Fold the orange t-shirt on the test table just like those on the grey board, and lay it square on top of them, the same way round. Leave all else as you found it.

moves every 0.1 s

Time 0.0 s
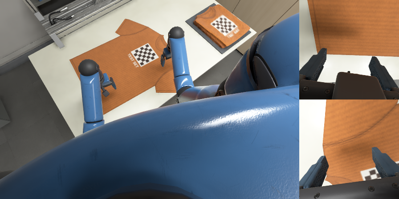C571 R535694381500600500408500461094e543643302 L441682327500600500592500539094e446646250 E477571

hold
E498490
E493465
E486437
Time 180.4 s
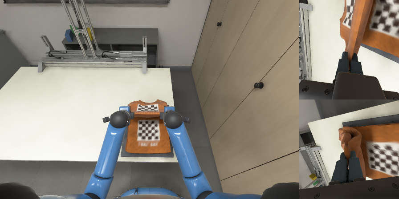C552 R527671359501577564499564423008e553653251 L471671359501577564499564423008e449653250 E500552

R501506486502500500500 L500506486502499500500
R500506487502500500500 L500506487502500500500
R500505489502500500500 L500505488
R501505490 L500505490502500501500
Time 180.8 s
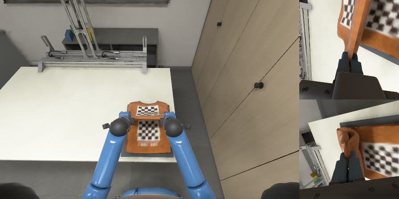C552 R527674353501575566499566425008e556654244 L471674353501575566500566425008e447654242 E500552

R501505491501500500500 L500505492
L500502495
hold
R500499500
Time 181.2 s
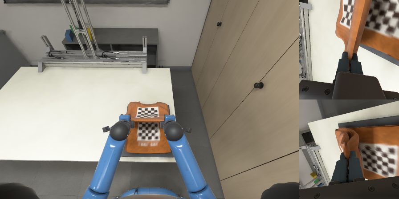C551 R527675351500574567499567426008e557654241 L471675351500574567499567426008e446653240 E500552

hold
L500500500
hold
hold
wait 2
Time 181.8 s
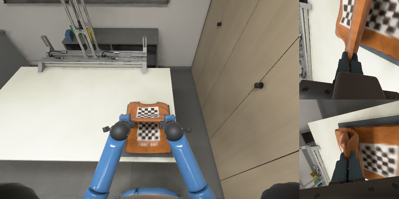C551 R527675351500575567499567425008e557654241 L471675351500574567499567426008e446653240 E500552

R500502496501500500500 L500503496501500499500
R500505492502500500500 L500506492
R500507490 L500507490
R501508489501500500500 L500508489501500500500
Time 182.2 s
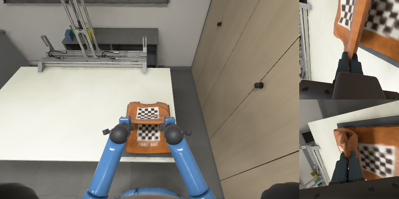C552 R527677348500574568499568426008e559653238 L472677348501574567500567426008e445653236 E500552

R501509488501500500500 L500509489502500500500
R500510488501500500500 L500510488
R500511488501500500500 L500511488501500500500
R500512487502500500500 L500512487
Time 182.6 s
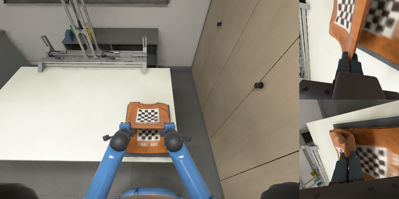C552 R527682343500573569499569427008e562653232 L472682343501573569500569427008e442652230 E500552

R500513486 L500512487501500500500
R501513486 L500513487
R501514487501500500500 L500514487501500500500
R500515487 L500515487
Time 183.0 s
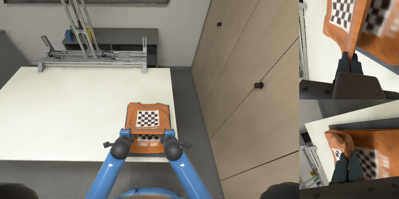C551 R527688337500571570499570429008e566651226 L472688338501572570500570428008e439651224 E500552

R500515487501500500500 L500516487501500500500
R501515487 L500515487
R501516488501500500500 L500515487501500500500
R500516488 L500516488
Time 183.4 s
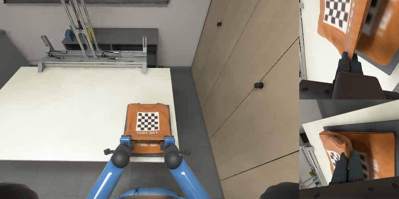C552 R527695331501570571499571430008e569650222 L472695332501571570500570429008e435649219 E500552

R500516488 L500516489
R500515490 L500515489
R501514490 L500514489
R500513490 L500514490
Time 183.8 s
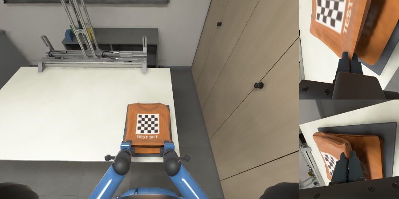C552 R527702327501570571499571430008e572649220 L472702327501571571500571429008e432648217 E500552

R500513491 L500513491
R500512492 L499512492
R500511492 L499511493
R500509493 L500509494
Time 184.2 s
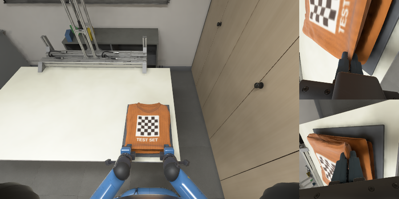C552 R527708323501570571499571430008e575648220 L472708324501571571500571429008e430647216 E500552

R501505496 L500505496
hold
R500500500
hold
R500500500
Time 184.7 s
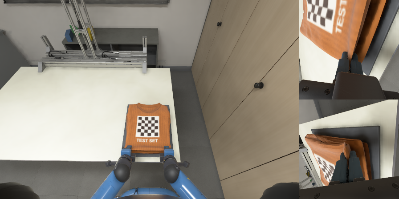C552 R527709322501570571499571430008e575648220 L472709323501571571500571429008e429647216 E500552

R500501499 L500501499500500501500
R500502498 L500502498
R500503497 L500503497
R500503497 L500503497
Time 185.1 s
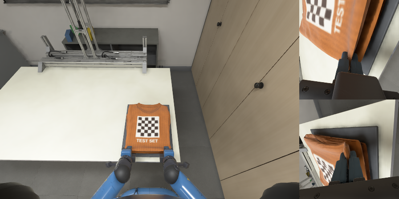C552 R527710321500570571499571430008e575648220 L472710322501570571499571430008e429647216 E500552

R500503497 L500503497
R500503497 L500503497
hold
hold
hold
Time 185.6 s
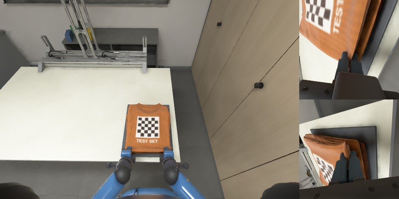C551 R527710321500570572499572430008e576648220 L472710321501570571499571430009e428647216 E500552

R501502497498500500517 L500502498499500500516
R501503497497501500500 L500503497
hold
hold
